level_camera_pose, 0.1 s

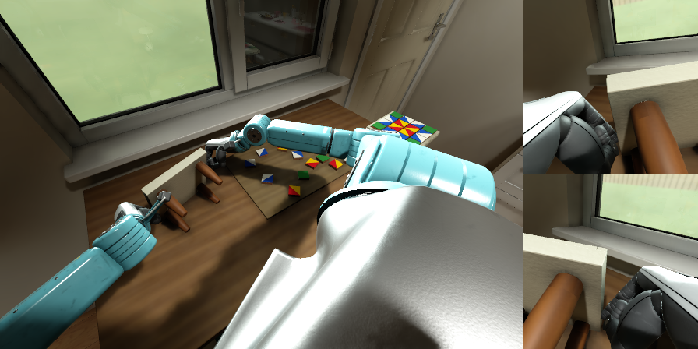R -171 474 467, -41 84 -35, -70 -4 72, 0, tips 21 44 80, 16 54 126, 6 44 74. L -287 475 303, 15 84 52, 94 5 -34, 0, tips 21 -44 80, 15 -59 127, 6 -43 74. Base. Head -57 47. Camera 1338, 0 73 69, 100 0 0
R457619367459584465430496572000t500500500i500500500m500500500 L428619326515584552594505466000t500500500i500500500m500500500 B500500500 E500500

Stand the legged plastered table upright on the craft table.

R458614364458583463430496571000t500500501i501495499 L433614326517583553593504464000t501499500i502509497
